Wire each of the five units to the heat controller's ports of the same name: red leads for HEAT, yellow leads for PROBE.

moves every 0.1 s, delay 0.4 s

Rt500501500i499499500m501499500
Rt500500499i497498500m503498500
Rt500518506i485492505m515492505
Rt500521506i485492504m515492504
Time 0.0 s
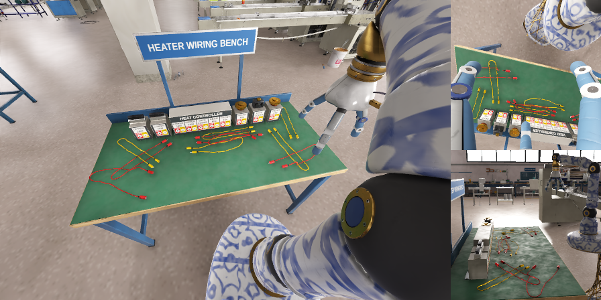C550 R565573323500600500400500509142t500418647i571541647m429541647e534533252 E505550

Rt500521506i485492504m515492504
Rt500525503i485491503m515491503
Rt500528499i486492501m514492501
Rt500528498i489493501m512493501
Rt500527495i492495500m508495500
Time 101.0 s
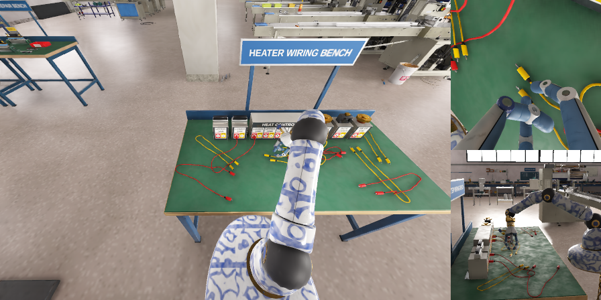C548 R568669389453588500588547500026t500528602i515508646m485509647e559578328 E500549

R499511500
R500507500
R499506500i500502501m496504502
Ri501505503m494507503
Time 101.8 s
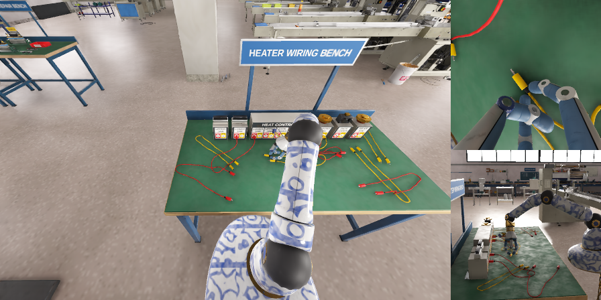C548 R565677390454589499589546502022t500528602i514506645m487505645e558581330 E500549

Rt500500498
Ri494498495m507498495
Ri494500497m505502498
Rt500500501m505502498
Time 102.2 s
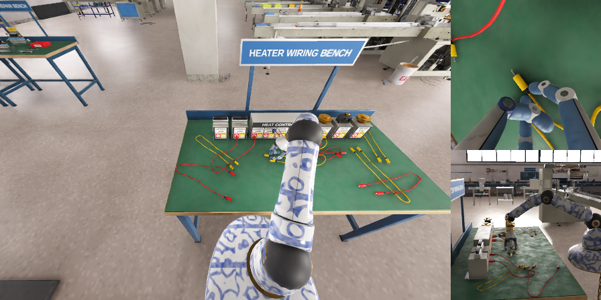C548 R565677390454589499589546503019t500528601i510506645m488506645e558581330 E500549

Ri493499497m505501498
Rt500500502
Rm505500498
Rt500500498i494498497
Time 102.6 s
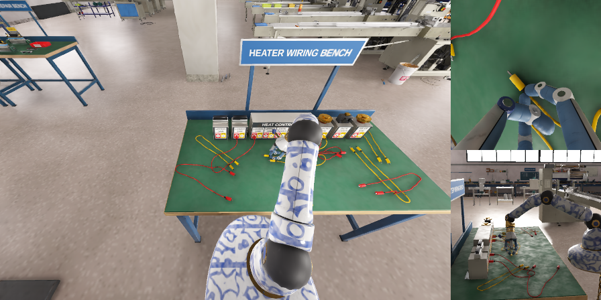C548 R565678389454589499589546502014t500528600i508503643m491503643e558581330 E500549

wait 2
R499495499
R499488499500501500500
R499479500500506500500t500500501i493498496m506500497
R498474501500513500500i491497495m508499496
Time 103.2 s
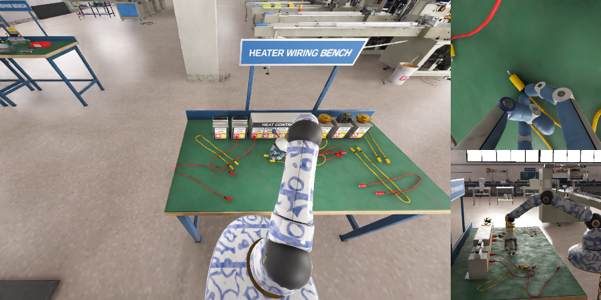C548 R565678389454589499589546502014t500528599i508502643m491503642e558581330 E500549

R495474503500524500500t500500502i490497494m509498495
R491477505500533500500t500500502m510498495
R487483508501538500500i489497493m511497494
R483489511501540500500t500500498
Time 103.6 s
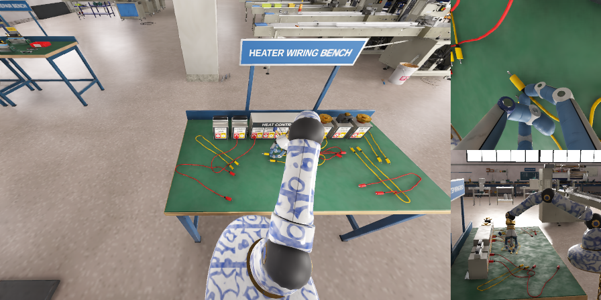C548 R564670389454589503588546494014t500528600i508502642m491503643e556575327 E500549

R482495512500540500500
R482499513500540500500
R483502514501540500500
R485504516501538500500
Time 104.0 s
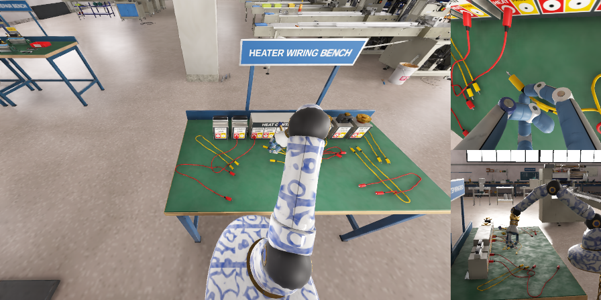C548 R560663393461588526574547452013t500528601i507501642m492502642e548563320 E500549

R488506517500534500500
R491508518500529499500
R494510518501522499500
R496510517501515499500
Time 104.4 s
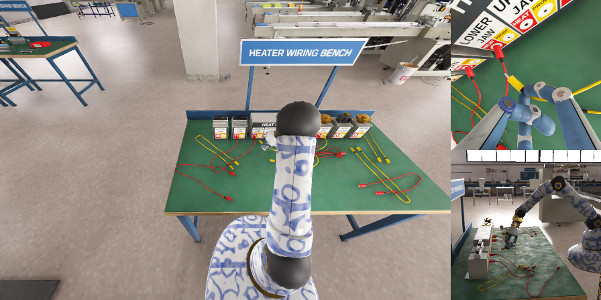C548 R554664400480588543536547419013t500528599i508501642m492501642e537558316 E500549

R499509514500508499500
R499506511
R500503505
hold
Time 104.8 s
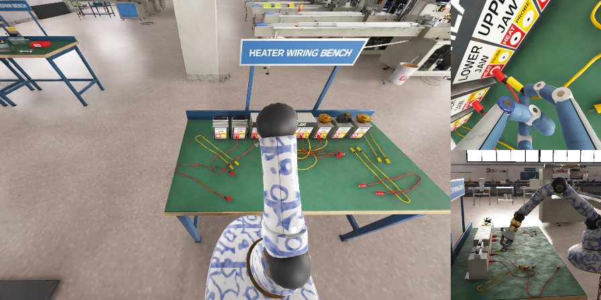C548 R551668407496588547507547412013t500528599i508501642m492501642e527562320 E500549

R500500500
hold
hold
R501500501500502500500
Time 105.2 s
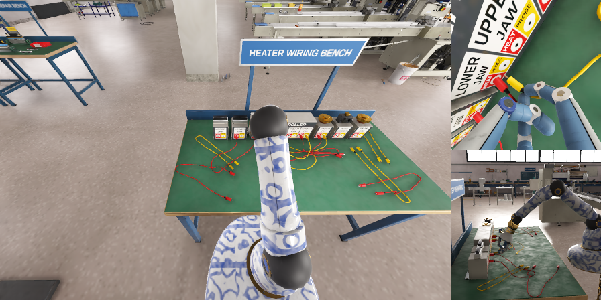C548 R551670410497588547506547412013t500528599i508501642m492501642e526564322 E500549

R502501502501504500500
R503501502501506500500
R504501502501506500500
R503501502501505500500
R502502502500504500500
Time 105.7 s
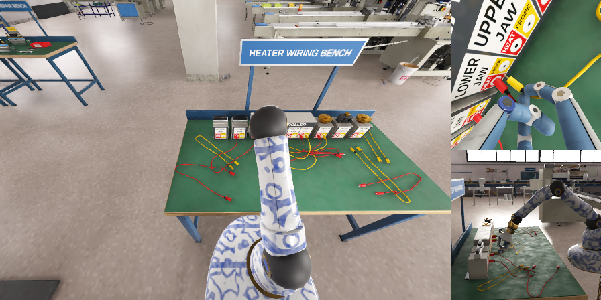C548 R552670410499588547503547412013t500528599i508501642m492501642e525565322 E500549

R501501501500502500500
hold
hold
hold
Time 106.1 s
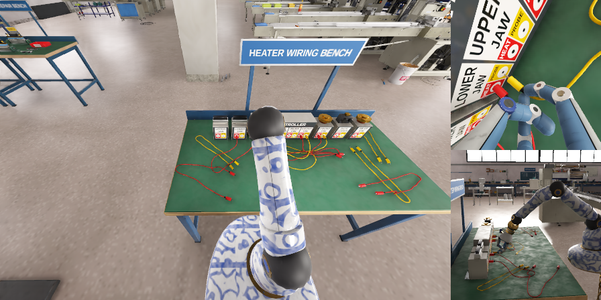C548 R553670411502588548497548412013t500528599i508501642m492501642e524566323 E500549

R500499501501499500500
R501499503501498500500
R501499504501497500500
R500500505
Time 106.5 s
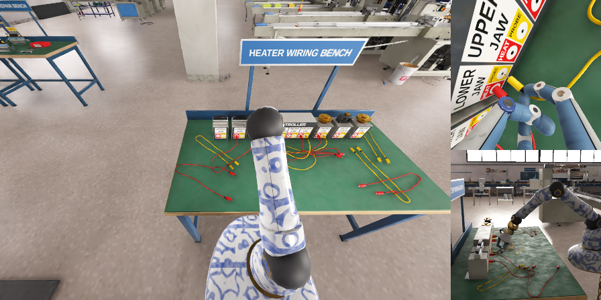C548 R553671411502588548496548412013t500528599i508501642m492501642e524566323 E500549

R500500504
R500500503
hold
hold
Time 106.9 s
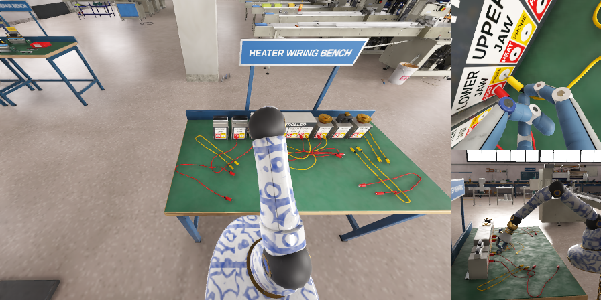C548 R553670413501587549499549413013t500528599i508501642m492501642e525566323 E500549

hold
R500500504
R500499507
R499498510
R499498511
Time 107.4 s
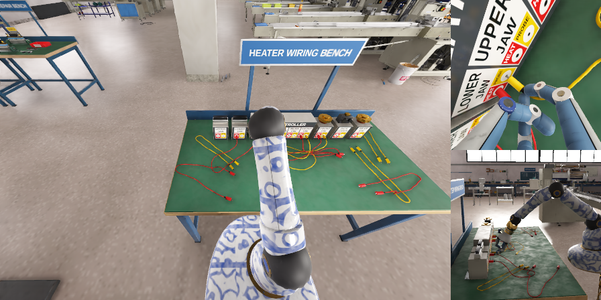C548 R553670413501587549499549413013t500528599i508501642m492502642e525567324 E500549

R500497512t500500502
R500497513t500499500i488494493m510493494
R499497512t500499499
R499498512i490493493
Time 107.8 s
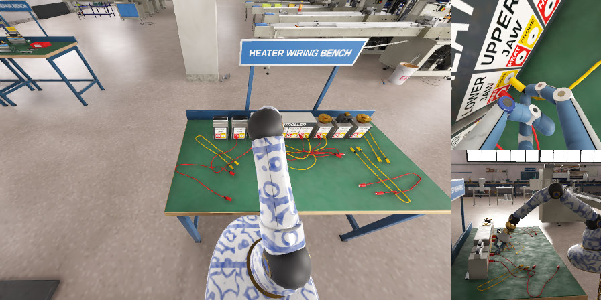C548 R553670416500587549499549413015t500528599i508504642m492505642e524569325 E500549

R499499512i489492492m510493493
R499500511
hold
R499501509
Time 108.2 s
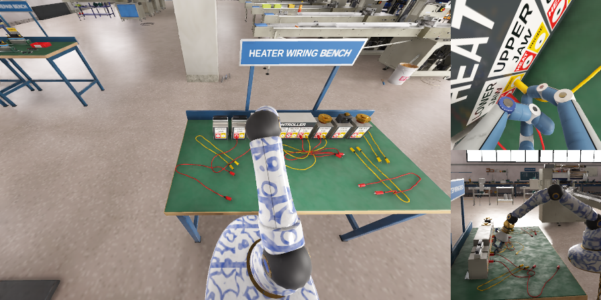C548 R553668419500587548499548413017t500527599i507508643m491508644e524570327 E500549

hold
hold
R499503505
R499504501
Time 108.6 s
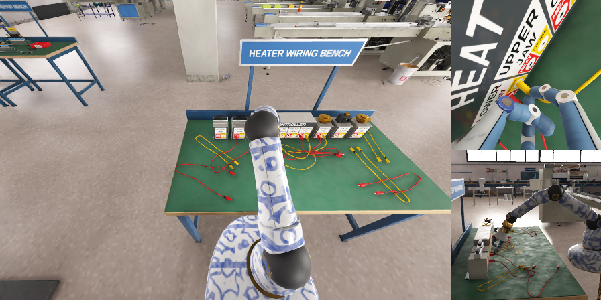C548 R554668420500588548499548412020t500527599i507511643m491511644e524571327 E500549

R499505497
R499505495
R499504495
R499504495i488496493m510497494
Rt500501501i488499494m510500495
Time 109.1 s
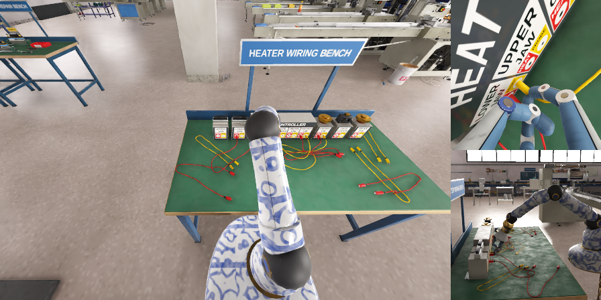C548 R554669418501587549499549413016t500527599i507507642m491507643e524570326 E500549

R500501498i488501494
Rt500501502
Rt500500502
Ri508504502m492505502
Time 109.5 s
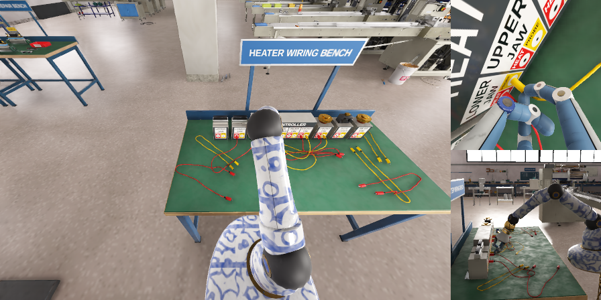C548 R553670416501587549499549413012t500527599i507500641m492500641e525569325 E500549

Rt500500499i506503500m494503500
Rt500499497m494503499
Rt500499498i506504499m493504500
Rt500500499i506505503m494505503
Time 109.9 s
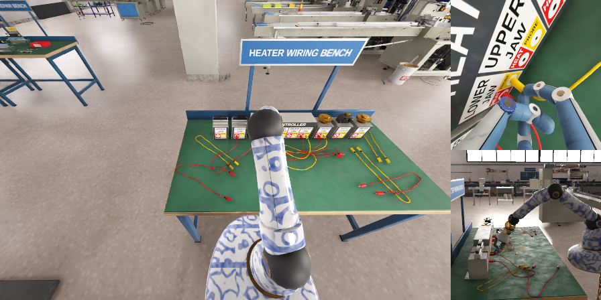C548 R553670416501587550499550413013t500528601i508500641m492501641e525568325 E500549

Ri503504504m499503504
Rt500500501i498502503m503502503
Rt500500501i497501502m503501502
Rt500500502i499501502m501502502
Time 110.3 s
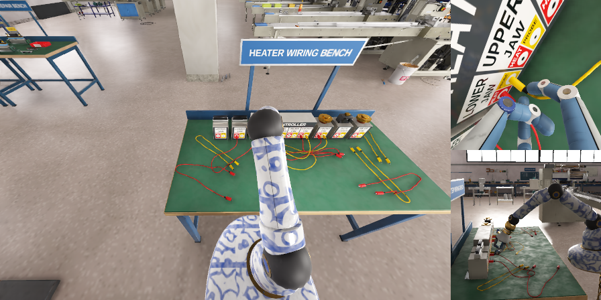C548 R553670416501587549499549413024t500527599i515505641m484505641e525568325 E500549

Rt500501502i500501502
Rt500501502
hold
Rt500500501m500500501
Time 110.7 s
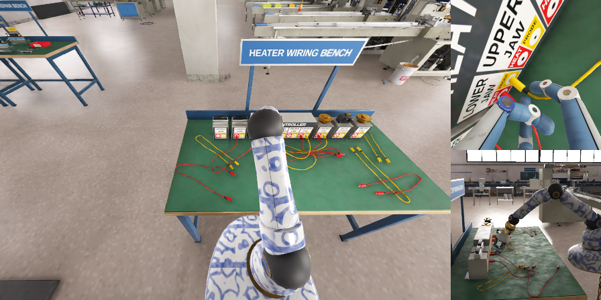C548 R553670416501587549499549413025t500528601i515508646m485508646e525568325 E500549

R500499499
R500495495
R501490490500499500500
R505484481500494500500
R511483473499487500500
R519486466498477500500e531478483
R524490464498468500500e539485486
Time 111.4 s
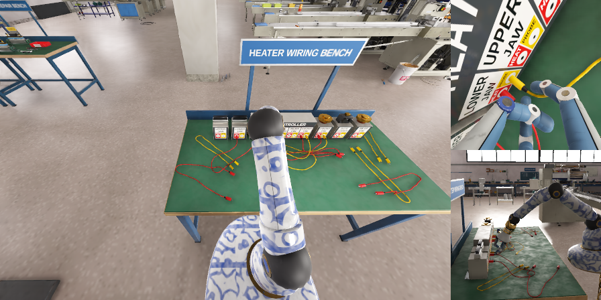C548 R553668414500587549500549413025t500528603i515508646m485509647e525566323 E500549

R527494465499462501500e542493492
R528497466499460501500
R528498468498459500500
R527500468498460500500
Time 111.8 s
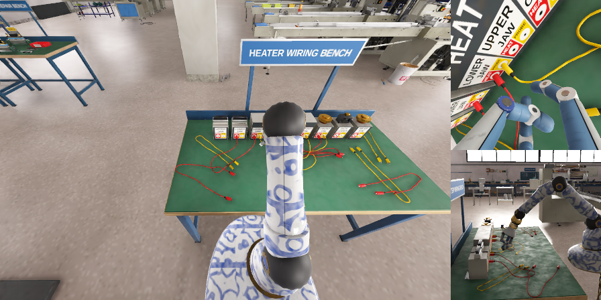C548 R560662401487588546526548416025t500528602i515508646m485509647e537557316 E500549

R526503469498464500500
R523506470499470500500
R515512476499478500500
R507515484499485500500
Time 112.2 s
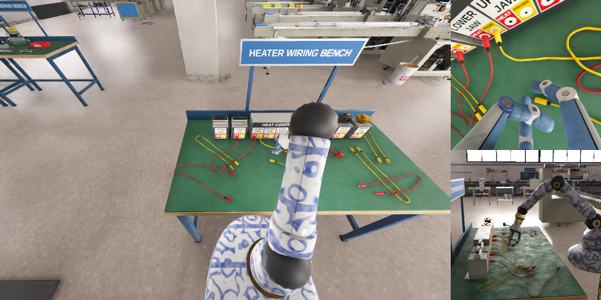C548 R570661387465588531567547443025t500528602i515508646m485509647e551559315 E500549

R500515493499492500500
R496511499
R496507500
hold
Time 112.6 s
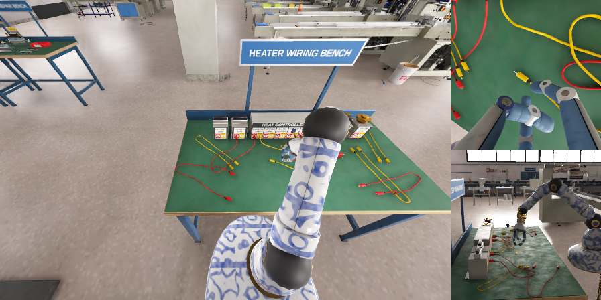C548 R576666377457588517582547468025t500528602i515508646m485509647e559563317 E500549

hold
hold
R497501502
R493504503
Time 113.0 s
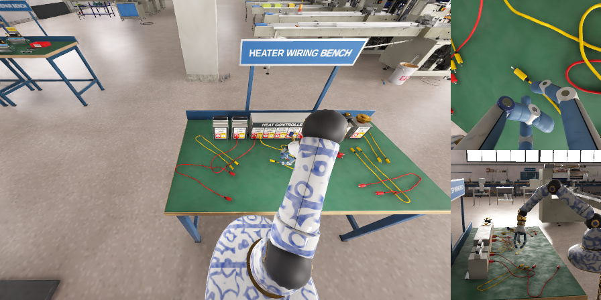C548 R575669377456589516583547470025t500528602i515508646m485509647e559565318 E500549

R490510505500501501500
R490515505500502501500
R493516504
R496515501
R499511500
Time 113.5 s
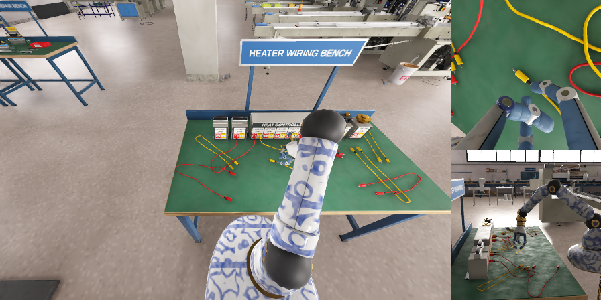C548 R573671378456588516583547469025t500528603i515508646m485509647e559565319 E500549

R500507500
R499505500i500503501m499503501
Ri501506502m498506502
Ri502509503m497510503
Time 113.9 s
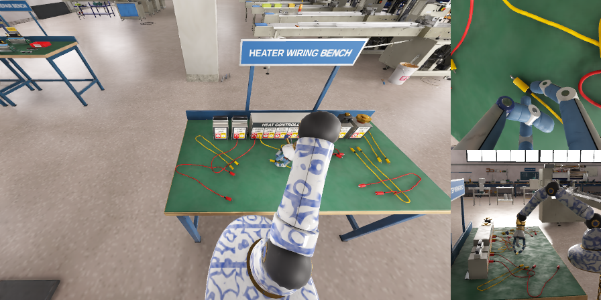C548 R571677379456588517582547468024t500528602i515507646m486507646e559568321 E500549

Ri502511504m496513504
Ri491501500m508502500
Ri486495493m514495493
Rt500500498i488494492
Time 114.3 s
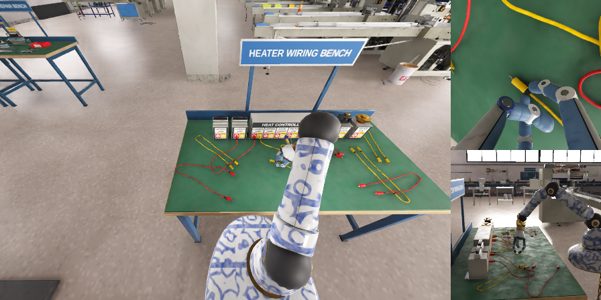C548 R571677379456588517582547468023t500528602i514506645m486506646e559568321 E500549

Ri495498496m507498496
Ri494501497m505502498
Rm504503499
Rt500500501i492500497
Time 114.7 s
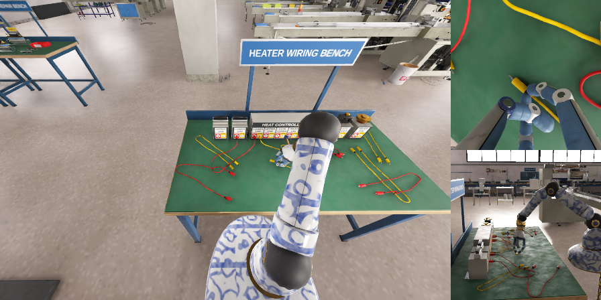C548 R571677379456588517582547468015t500528602i508503643m491504644e559568321 E500549

hold
hold
hold
hold
R495497499
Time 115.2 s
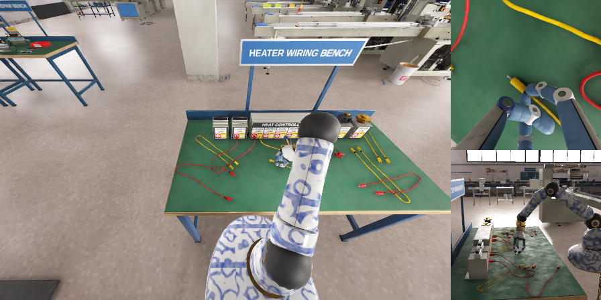C548 R571678379456588517582547468015t500528601i509504643m491504643e559569321 E500549

R489493498
R478489497500499500500t500499499
R470487496500498500500i492497495m508499496
R464489494500497500500i491497495m510498495
R462491494500496500500i490497494m511497494
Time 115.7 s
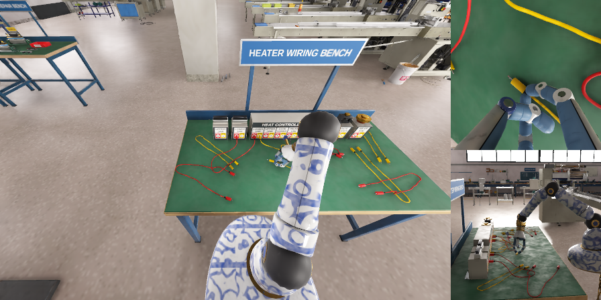C548 R568676378456588517582547468016t500528602i508504643m490505644e558567321 E500549

R461493494500495500500t500501501m511497494
R461495494500495500500i489497494m512497494
R460496493500496500500
R460496493500496500500
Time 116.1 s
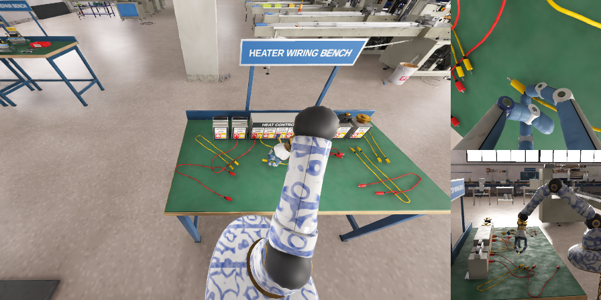C548 R555672376455588515583547471014t500527601i507504643m491505644e551561317 E500549

R460497493500495500500
R460498493499495501500
R460498493499496501500
R461498493500496500500
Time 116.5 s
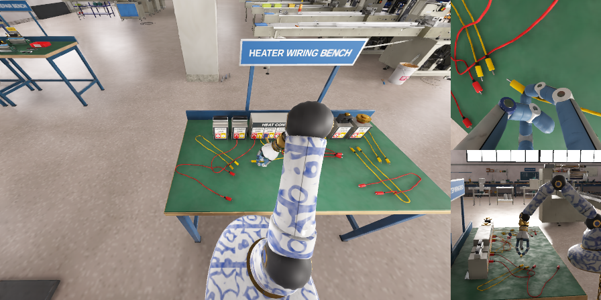C548 R538670374455588513585547477014t500528602i507502642m492505643e543556314 E500549

R464498494
R469498495500498500500
R477499496
R485500497500499501500
